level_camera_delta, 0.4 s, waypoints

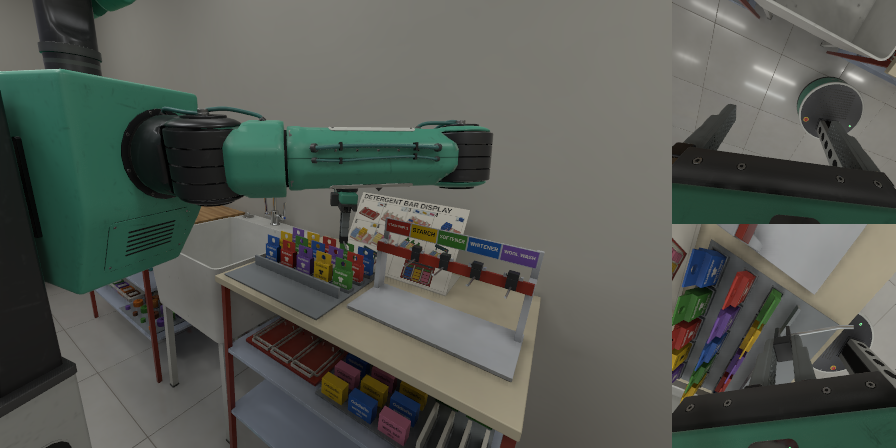R 38 267 855, -1 100 0, 12 0 -99, 18. L -752 106 1043, 0 100 0, 92 0 -38, 110. Base. Camera 481, 2 28 96, 100 -6 0

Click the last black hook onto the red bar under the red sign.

R562483504500575499482 L500500500500500500500 B500500500
